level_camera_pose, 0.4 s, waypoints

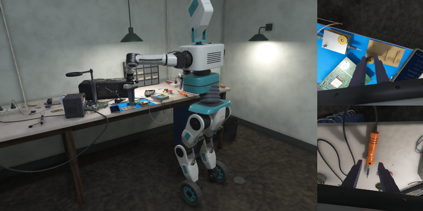R 222 489 2022, -14 92 36, -94 0 -35, 46. L -250 525 1708, -1 100 0, -59 0 -81, 21. Base. Camera 566, -1 31 95, 100 4 0
R555622755486592536406500465046 L438631677499600500441500419021 B500500500

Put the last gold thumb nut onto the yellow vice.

L446625680499600500499500400000
